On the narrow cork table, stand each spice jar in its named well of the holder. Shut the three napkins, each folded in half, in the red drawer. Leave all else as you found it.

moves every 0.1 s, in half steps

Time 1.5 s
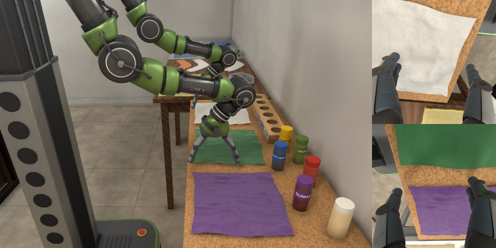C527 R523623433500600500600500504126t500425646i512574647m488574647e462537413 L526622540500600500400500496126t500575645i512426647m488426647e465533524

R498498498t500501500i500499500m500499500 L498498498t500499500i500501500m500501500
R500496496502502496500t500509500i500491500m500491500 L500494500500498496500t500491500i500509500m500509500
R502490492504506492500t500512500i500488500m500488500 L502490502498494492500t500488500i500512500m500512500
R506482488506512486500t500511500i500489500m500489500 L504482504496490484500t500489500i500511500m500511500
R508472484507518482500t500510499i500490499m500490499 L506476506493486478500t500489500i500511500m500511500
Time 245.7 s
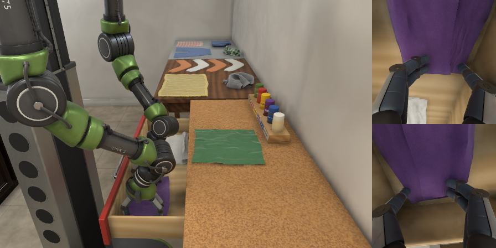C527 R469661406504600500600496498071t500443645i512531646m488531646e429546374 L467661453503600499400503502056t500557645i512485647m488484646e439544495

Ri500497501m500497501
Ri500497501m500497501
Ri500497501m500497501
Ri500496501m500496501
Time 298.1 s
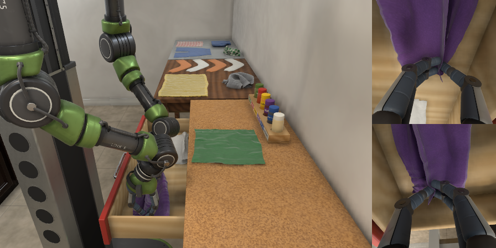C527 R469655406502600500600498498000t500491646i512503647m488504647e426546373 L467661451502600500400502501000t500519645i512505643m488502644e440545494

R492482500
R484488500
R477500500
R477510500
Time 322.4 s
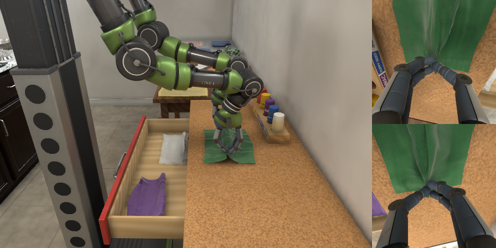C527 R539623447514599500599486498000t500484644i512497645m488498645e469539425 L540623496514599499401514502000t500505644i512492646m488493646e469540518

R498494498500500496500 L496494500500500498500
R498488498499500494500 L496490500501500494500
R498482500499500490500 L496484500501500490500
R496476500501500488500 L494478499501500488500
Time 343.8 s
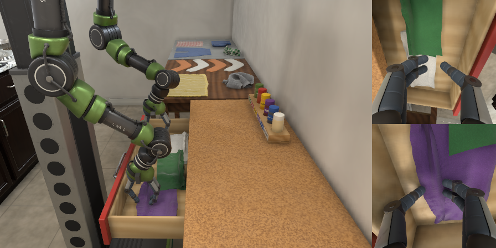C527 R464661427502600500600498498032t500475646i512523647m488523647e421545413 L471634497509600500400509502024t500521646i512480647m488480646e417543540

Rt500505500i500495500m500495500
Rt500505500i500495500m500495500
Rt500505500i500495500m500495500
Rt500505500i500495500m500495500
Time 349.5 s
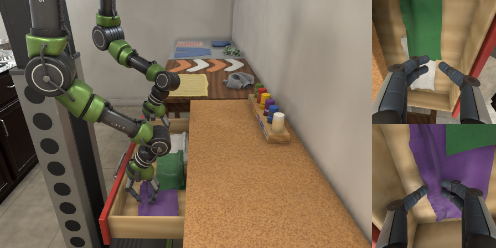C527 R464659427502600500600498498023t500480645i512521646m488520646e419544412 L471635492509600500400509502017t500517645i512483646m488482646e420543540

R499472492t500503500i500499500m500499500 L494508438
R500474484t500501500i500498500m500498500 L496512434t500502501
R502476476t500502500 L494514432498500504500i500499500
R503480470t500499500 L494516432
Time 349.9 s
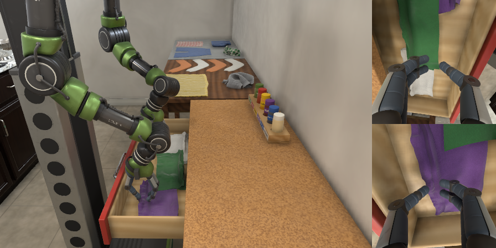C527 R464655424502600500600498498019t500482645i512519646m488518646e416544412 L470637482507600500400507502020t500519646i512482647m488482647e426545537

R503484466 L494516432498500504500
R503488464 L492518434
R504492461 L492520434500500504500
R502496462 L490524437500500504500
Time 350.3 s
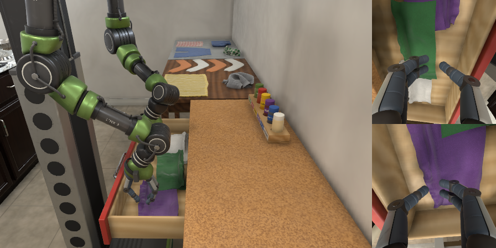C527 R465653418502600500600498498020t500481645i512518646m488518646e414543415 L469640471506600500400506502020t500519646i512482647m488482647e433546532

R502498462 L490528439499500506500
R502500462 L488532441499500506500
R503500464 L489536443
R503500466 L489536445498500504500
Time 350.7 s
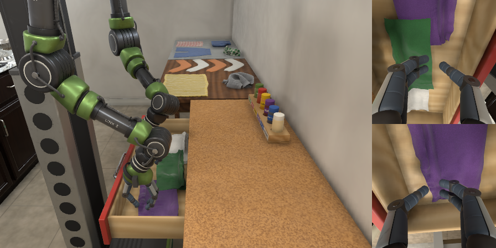C527 R465653412502600500600498498020t500481645i512518646m488518646e414544418 L467645462503600500400503502020t500519646i512482647m488482647e440546524

R501500468 L489534449
R501500472 L490532455
R500500476 L490528461
R500500480 L491526469500500500500
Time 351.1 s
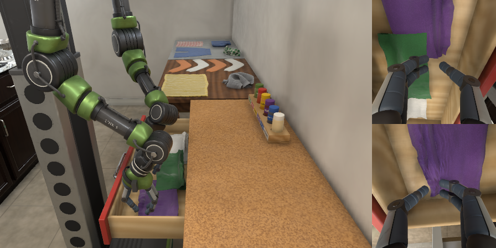C527 R466653408502600500600498498020t500481645i512518646m488518646e415544419 L466650454502600500400502502020t500519646i512482647m488482647e445545515

R498502482 L494520474
R499502486 L494516480
R499500488 L495512484
L497508490
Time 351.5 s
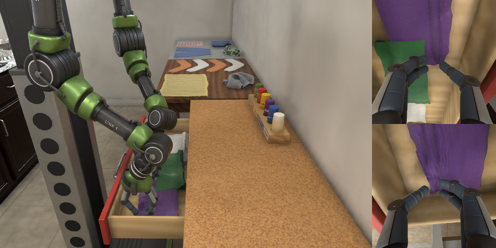C527 R466653405502600500600498498020t500481645i512518646m488518646e416544420 L465653451502600500400502502020t500519646i512482647m488482647e447544509

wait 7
R498500502
hold
hold
R502502502t500501500 L496504500t500497499i500502499m500503499
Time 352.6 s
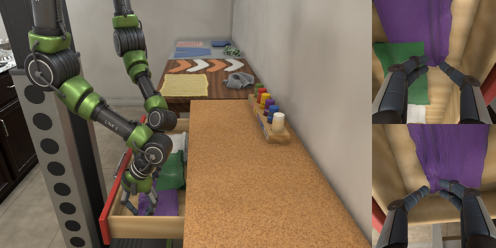C527 R466653405502600500600498498020t500481645i512518646m488518646e416544420 L465653450502600500400502502020t500519646i512482647m488482647e448544509

R504506502t500504498i500497499m500497499 L494510501t500494498i500505498m500505498
R508512501t500501500i500500501m500499500 L494514501t500498499i500502499m500502499
R510516501t500503499i500498499m500497499 L494518501t500496499i500504499m500503499
R508520499t500503499i500498499 L494518501t500494498i500505499m500505499
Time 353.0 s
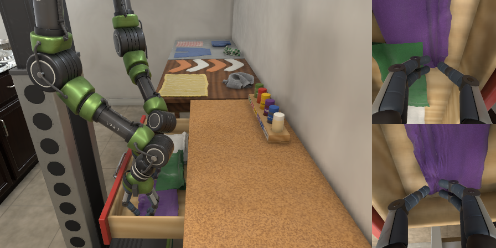C527 R467655405502600500600498498017t500483645i512517646m488516646e418544420 L464655450502600500400502502013t500515644i512485645m488485646e448543507

R506520499t500500501i500499500m500500501 L496518500t500493498
R502518500t500500501i500499500m500500501 L498518500t500504501i500498501m500498501
R500516502t500502500i500498500m500498500 L498518500
R500516502t500499501i500500501m500500501 L498516502
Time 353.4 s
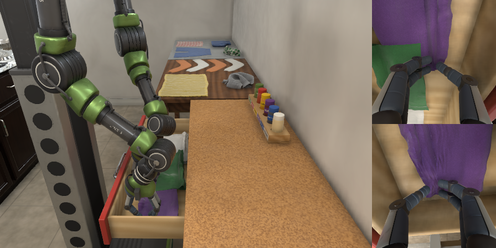C527 R468658405502600500600498498014t500484645i512516646m488516646e421545419 L464658450502600500400502502011t500514644i512486646m488487646e450542504

R498514502m500501500 L498512500t500503501
R500512500t500498501 L498510500
R498510500t500499500 L498510502
L498508502
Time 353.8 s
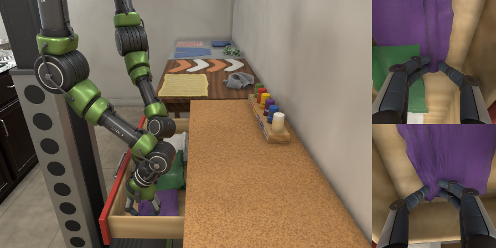C527 R468660405502600500600498498016t500483646i512516647m488516646e423545419 L464660450502600500400502502015t500517645i512485646m488485646e451542502

R498506502 L500506500
hold
hold
Lm500499500
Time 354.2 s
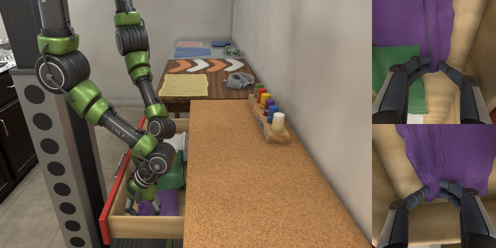C527 R468661405502600500600498498016t500483645i512516647m488516646e424545419 L464661450502600500400502502015t500517645i512485646m488485646e452541500

L498500502
Lm500498501
Li500499501
Rt500504500i500495500m500496500 Lt500496501i500504501m500504501
hold
Rt500504500i500495500m500496500 Lt500496500i500505500m500505500
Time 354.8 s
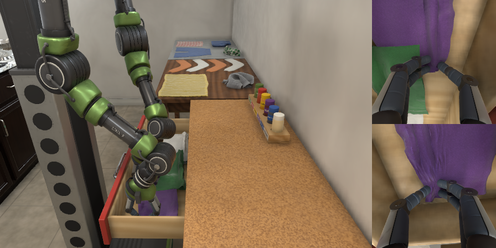C527 R468661405502600500600498498011t500486645i512514647m488514646e424545419 L464661450502600500400502502011t500515646i512487647m488487647e452541501

Rt500504500i500495500m500495500 Lt500494500i500506500m500506500
Rt500504500i500495500 Lt500494500i500506500m500506500
Rt500504500i500495500m500496500 Li500506500m500505500
Rt500504500i500495500m500495500 Lt500494500i500506500m500506500
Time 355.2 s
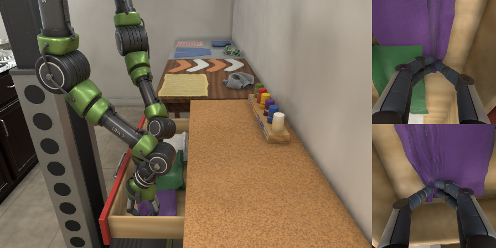C527 R468661405502600500600498498002t500490645i512509647m488510646e424545419 L464661450502600500400502502001t500510646i512492647m488492647e452541501

Rt500504500i500495500 Lt500493499i500506499m500506499
Rt500504500i500495500m500495500 Lt500493499i500506499m500506499
Rt500504500i500495500m500495500 Lt500497499i500502499m500502499
Rt500505500i500494500m500495500 Lt500494497i500505498m500505498
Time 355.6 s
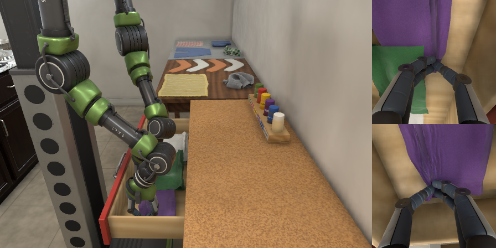C527 R468661405502600500600498498000t500492646i512505647m488507647e424545419 L464661450502600500400502502000t500507647i512495648m488494647e452541501

Rt500501499m500494499 Lt500492496i500507497m500507497
Rt500505498i500496498m500495498
Rt500509496i500494497m500493497
hold
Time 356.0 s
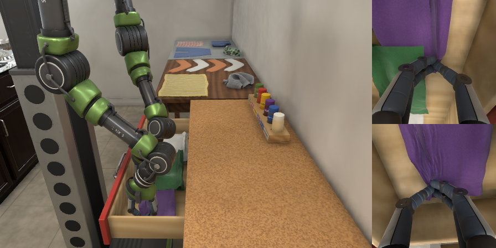C527 R468661405502600500600498498000t500493646i512502647m488505647e424545419 L464661450502600500400502502000t500507646i512495647m488494647e452541501

hold
Rt500508497
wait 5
R498500500 L498500502
R498496500 L498496502
R498494500 L498494502
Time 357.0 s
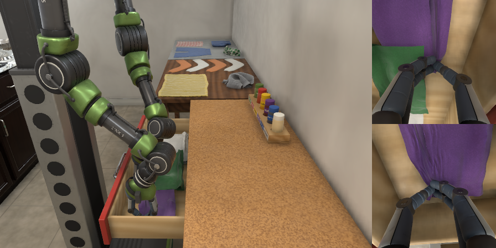C527 R468661405502600500600498498000t500493646i512501647m488506647e423545419 L464661450502600500400502502000t500507646i512495647m488494647e452541501

R498492502 L498492502
hold
hold
hold
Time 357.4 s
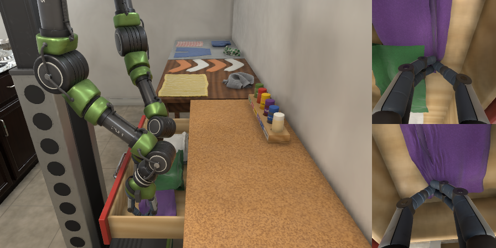C527 R468660405502600500600498498000t500494646i512501647m488506648e423545419 L464660450502600500400502502000t500507646i512496647m488494647e451542502

hold
R498496500t500507497i500496498 L498498502m500506498
Rt500502498i500501499m500497498 L498496502t500497498i500501498m500502499
R502492500t500494499i500509500m500506499 L502492502t500505499i500493499m500494499
R504492502t500488500i500515500m500511499 L504490502t500511499i500488499m500489499
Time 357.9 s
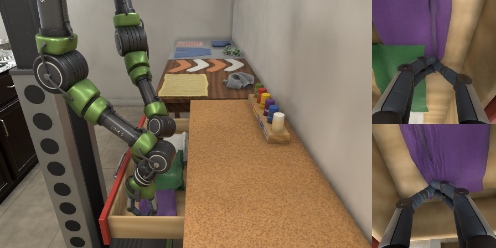C527 R468659405502600500600498498000t500493645i512504646m488506647e422545419 L464659450502600500400502502000t500507645i512495646m488494647e451542503

R508490501t500487500i500514500m500512500 L508490501t500512500i500487500m500488500
R510490501t500492500 L512490501i500491501
R514490501t500497500 L514492499t500504500
R512492501 L512492501t500501500i500499500m500499500
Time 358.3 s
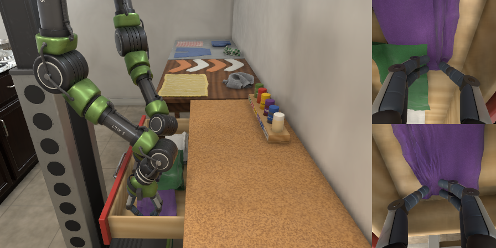C527 R469658405502600500600498498018t500481645i512517646m488517647e423545419 L466658450502600500400502502019t500519645i512483647m488483647e451542504

R510494501
L504496502
hold
L500500500
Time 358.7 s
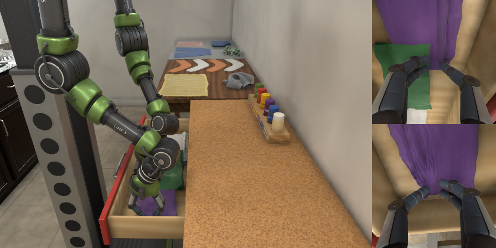C527 R471657405502600500600498498019t500481645i512517646m488518647e423545419 L467657450502600500400502502019t500519645i512483646m488482646e451542504

hold
hold
hold
R498504500 L496502500
R496508500 L494506501
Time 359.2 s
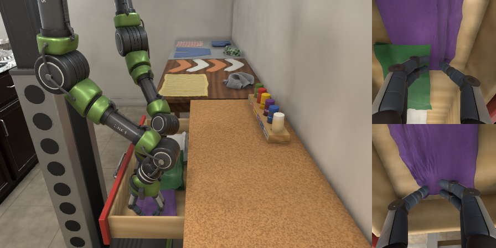C527 R471657405502600500600498498019t500481645i512517646m488518647e423545419 L467657450502600500400502502019t500519645i512483646m488482646e451542504

R496510500 L492510501
R498512502 L492512503
R498512502 L494512503
R498512502 L496512502
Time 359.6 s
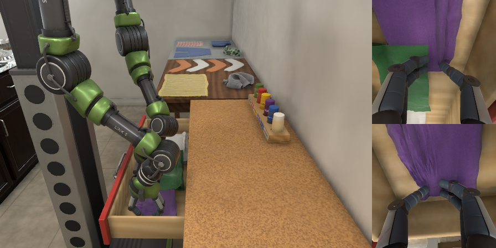C527 R471659405502600500600498498019t500481645i512517646m488518647e425545418 L466659450502600500400502502019t500519645i512483646m488482646e452542502

R498510500 L498510500
R498508500 L498508500
R500506500 L498506500
R500504502 L498506502
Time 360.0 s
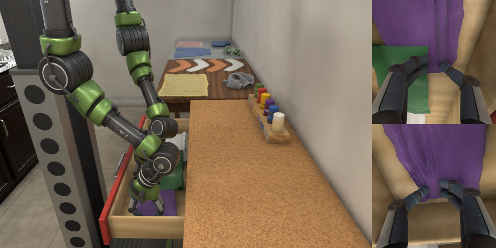C527 R471661405502600500600498498019t500481645i512517646m488518647e426545418 L466661450502600500400502502019t500519645i512483646m488482646e453541500

hold
R498502502
hold
hold
Rt500504500i500495500m500495500 Lt500495500i500504500m500504500
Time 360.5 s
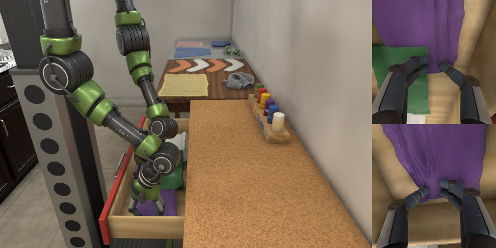C527 R471661405502600500600498498019t500482645i512517646m488517647e426545418 L466661450502600500400502502019t500519645i512483646m488483646e453541499

hold
Rt500504500m500495500 Lt500495500i500504500
Rt500504500i500495500m500495500 Lt500495500i500504500m500504500
Rt500504500i500495500m500495500 Lt500495500i500504500m500504500
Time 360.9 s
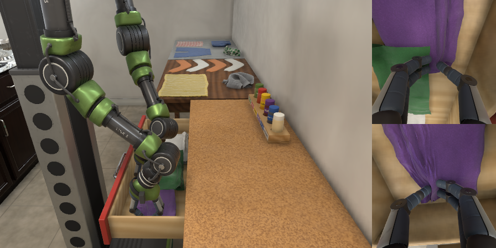C527 R471661405502600500600498498008t500487645i512512647m488512647e426545418 L466661450502600500400502502009t500513646i512487646m488487646e453541500

Rt500504500i500495500m500495500 Lt500495500i500504500
Rt500504500i500495500m500495500 Lt500495500i500504500m500504500
Rt500504500i500495500m500495500 Lt500495500i500504501m500504501
Rt500504500i500495500m500495500 Lt500494500i500504501m500504501
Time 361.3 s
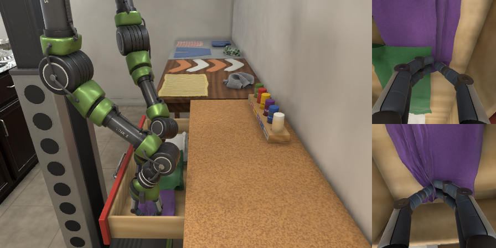C527 R471661405502600500600498498000t500490645i512507647m488507647e426545418 L466661450502600500400502502001t500509646i512491647m488491647e453541500

Rt500504500i500495500m500495500 Lt500494499i500505500m500504500
Rt500503500i500494500m500494500 Lt500494500i500506500m500506500
Rt500502499i500497499m500498499 Lt500498499i500507499m500506499
Rt500507497i500494497m500494497 Li500502499m500506500
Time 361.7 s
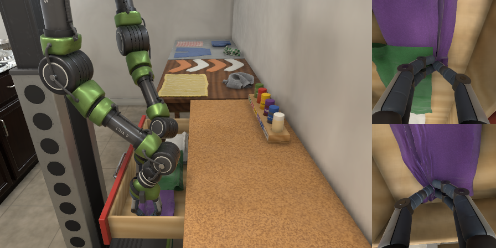C527 R471661405502600500600498498000t500490646i512505648m488506648e426545418 L466661450502600500400502502000t500507647i512494648m488495647e453541500

Rt500509497i500494497m500493497 Lt500495498i500504498m500502499
Rt500508497 Lt500491497i500506497m500503498
Lt500491497m500504498
Lm500504498
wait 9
L498500502
L498496502
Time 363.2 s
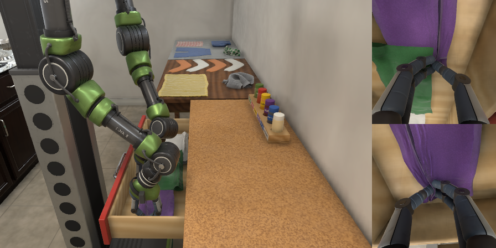C527 R471661405502600500600498498000t500491646i512504647m488505647e426545418 L466661450502600500400502502000t500505646i512493647m488496646e453541500

L498492502
L498490502
hold
Lt500493497
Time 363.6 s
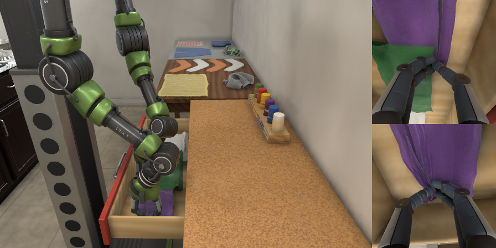C527 R471661405502600500600498498000t500491646i512504647m488505647e426545418 L466660450502600500400502502000t500505646i512493647m488496646e452542502

hold
hold
Rt500509496i500493497 L498496500
Rt500511495i500491496m500491496 L498492500t500498498i500503498m500499499
Rt500512495m500490496 L498486500t500507499i500495499m500492500
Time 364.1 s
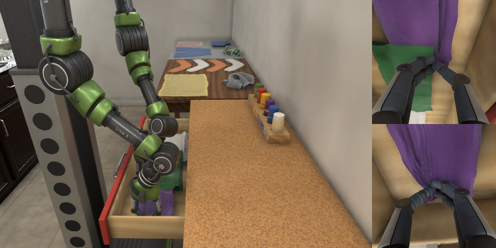C527 R471661405502600500600498498000t500492646i512504647m488505647e426545418 L466659450502600500400502502000t500505646i512493647m488496646e452542502

L498482502t500513499i500490499m500487500
L498478502t500514500i500488500
L498472502i500492500
L500466502t500504500
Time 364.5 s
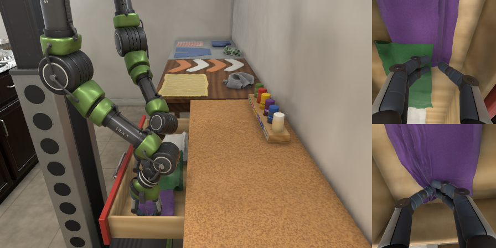C527 R471661405502600500600498498000t500492646i512504647m488505647e426545418 L466656450502600500400502502017t500518645i512483646m488484646e449543506

L500460504t500501500i500499500
R498500500 L500456504m500499500
L501452506
R498496500 L501448508
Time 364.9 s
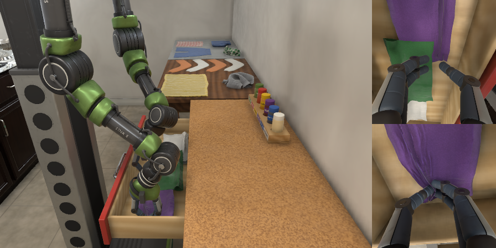C527 R471661405502600500600498498000t500492646i512504647m488505647e426545418 L466649451502600500400502502019t500519645i512483646m488483646e446544512

R498492502 L501446510
R500488502 L501446510500500498500
R502484502 L501448508
R504482502 L501452508500500496500
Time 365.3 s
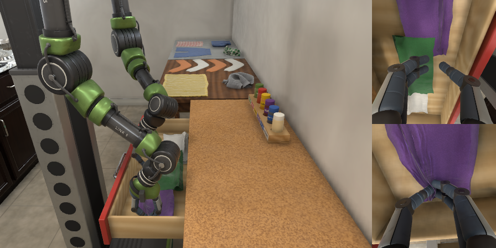C527 R471659405502600500600498498000t500492646i512504647m488505647e425545418 L466641452502600500400502502019t500519645i512483646m488483646e443545518

R502480502 L501456508499500494500
R502480502 L501460510501500492500
R502480502500500498500 L501462508501500492500
R504482502 L501464508501500492500
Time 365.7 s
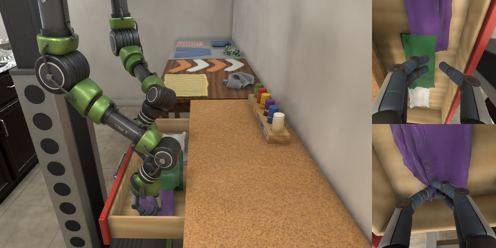C527 R472656405502600500600498498000t500492646i512504647m488505647e423545419 L467634453506600500400506502019t500519645i512483646m488483646e440546522

R502482502 L501468506499500492500
R504484500500500498500 L501472508
R502486500500500498500 L501476508499500494500
L500482504
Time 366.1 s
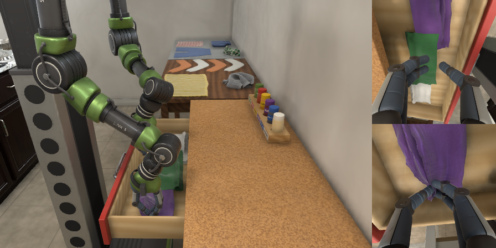C527 R473654405503600500600497498000t500492646i512504647m488505647e421545419 L467629454509600500400509502019t500519645i512483646m488483646e438546525

hold
hold
hold
hold
R502496502500500498500
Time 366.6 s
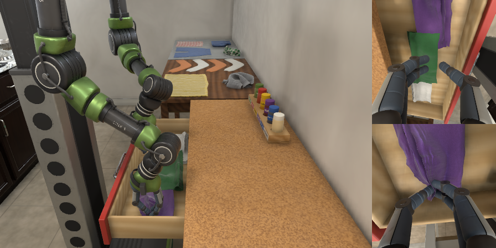C527 R473653405503600500600497498000t500492646i512504647m488505647e421545419 L467628454511599500401511502019t500519645i512483646m488483646e438546526

R506492503
R510486503500500496500
R512482503
R512478503500500496500
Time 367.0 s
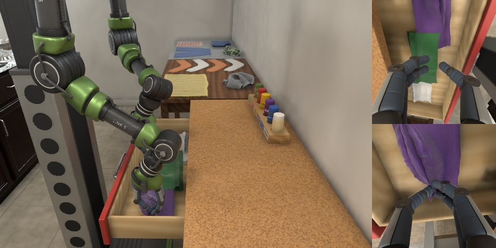C527 R474651405505600500600495498000t500492646i512504647m488505647e420545419 L467628454511599500401511502019t500519645i512483646m488483646e438546526

R515474505500500496500
R511468507500500496500
R507464509
R497462510
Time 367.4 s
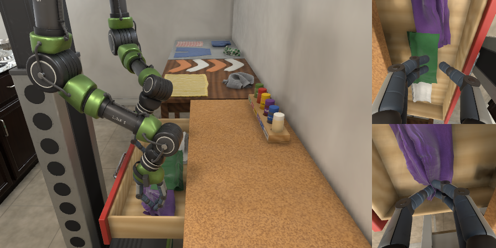C527 R476646406507600499600493498000t500492646i512504647m488505647e418544419 L467628454511599500401511502019t500519645i512483646m488483646e438546526

R489464511
R479470510
R471480509
R465490507500500502500
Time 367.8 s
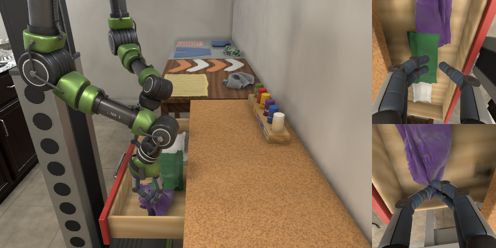C527 R472642408507600499600493498000t500492646i512504647m488505647e412543420 L467628454511599500401511502019t500519645i512483646m488483646e438546526

R462500504500500504500
R460506502
R460512500501500506500
R462516500
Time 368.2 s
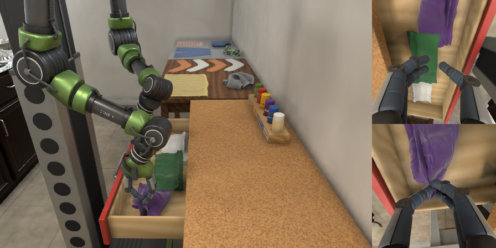C527 R467643408504600500600496498000t500492646i512504647m488505647e409542420 L467628454511599500401511502019t500519645i512483646m488483646e438546526

R466520497501500506500
R472524497
R478526496500500504500
R482526496500500504500
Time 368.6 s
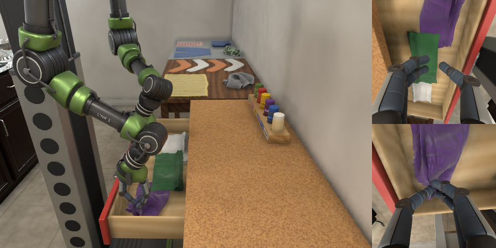C527 R462647408502600500600498498000t500492646i512504647m488505647e409542421 L467628454511599500401511502019t500519645i512483646m488483646e438546526

R485526493500500504500
R485524493498500504500
R489524495498500504500
R490522497498500504500
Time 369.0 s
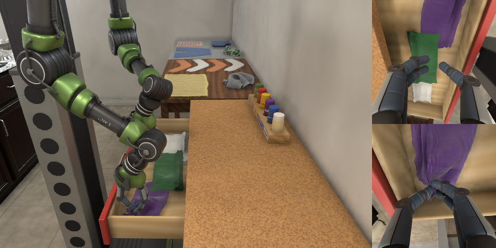C527 R460651406500600500600500498000t500492646i512504647m488505647e411543421 L467628454511599500401511502019t500519645i512483646m488483646e438546526

R494518497500500504500
R494516497500500504500
R496514496500500504500
hold
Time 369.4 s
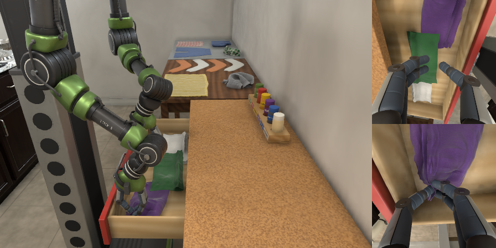C527 R459654406497600500600503498000t500492646i512504647m488505647e414543421 L467628454511599500401511502019t500519645i512483646m488483646e438546526

hold
hold
hold
R500504500
R500508500500500502500
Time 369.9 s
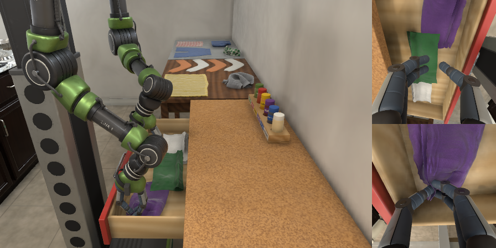C527 R460654406497600500600503498000t500492646i512504647m488505647e415543421 L467628454511599500401511502019t500519645i512483646m488483646e438546526

R500512498
R500516496500500504500
R500518496
R500518496500500504500
